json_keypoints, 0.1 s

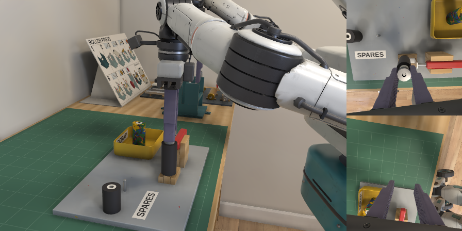R 382 -410 198, 0 0 -100, -97 23 0, 44. L 437 -119 130, 0 0 -100, -12 -99 0, 26. Camera 450 551 393, -3 -95 -31, -100 1 4
{"right": {"points": [382.0, -410.2, 318.2, 413.4, -417.4, 198.3, 351.3, -402.8, 198.2]}, "left": {"points": [437.6, -118.9, 250.2, 434.5, -142.1, 130.2, 440.2, -96.4, 130.1]}}

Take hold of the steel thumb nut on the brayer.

{"right": {"points": [381.9, -410.1, 318.3, 413.3, -417.3, 198.4, 351.2, -402.6, 198.3]}, "left": {"points": [437.5, -118.9, 250.3, 424.0, -144.5, 130.2, 450.8, -92.9, 130.3]}}
